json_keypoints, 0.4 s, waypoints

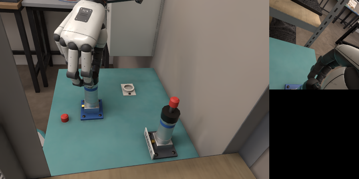R 580 -123 136, 1 0 -100, -31 -95 -1, 36, tips 20 37 176, 34 94 177, 8 94 177, -14 60 80, -31 60 72. Camera 663 -579 450, 8 79 -61, 99 -2 11
{"arm": {"points": [578.9, -123.5, 256.3, 589.1, -96.8, 136.5, 571.8, -149.6, 136.2], "thumb": [20.4, 37.0, 176.2], "index": [33.7, 93.7, 177.4], "middle": [8.1, 94.1, 177.2], "ring": [-14.5, 59.9, 79.7], "little": [-31.2, 59.7, 72.2]}}

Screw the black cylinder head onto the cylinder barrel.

{"arm": {"points": [579.6, -123.7, 256.4, 597.4, -111.1, 136.6, 563.3, -134.5, 136.2], "thumb": [23.3, 65.2, 168.0], "index": [31.8, 80.5, 174.0], "middle": [8.3, 80.8, 172.2], "ring": [-14.7, 59.7, 79.7], "little": [-30.4, 59.4, 72.4]}}
